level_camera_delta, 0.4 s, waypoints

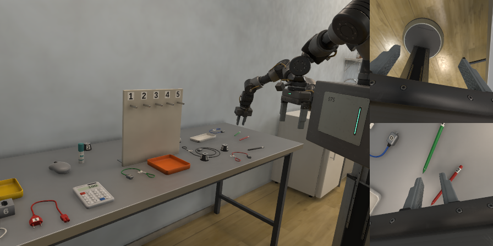R 419 401 1825, -5 95 31, 99 0 15, 31. L 419 198 989, 0 100 0, -21 0 98, 110. Base. Camera 503, 2 23 97, 100 -7 0

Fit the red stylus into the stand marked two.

R543510507467540500500 L500500500 B500500500
